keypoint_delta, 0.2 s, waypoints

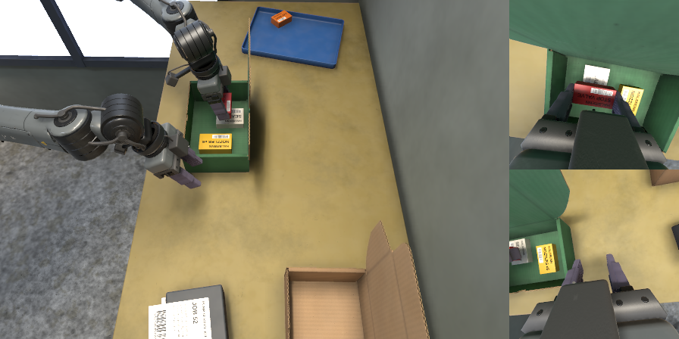R -133 680 399, 47 88 1, 2 0 -100, 46. L -81 728 636, 24 97 1, 1 1 -100, 69. Base. Camera 800, 0 86 51, 100 0 0

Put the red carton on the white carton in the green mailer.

R500500500501500500500500500 L500523502501500503501501494 B500500500
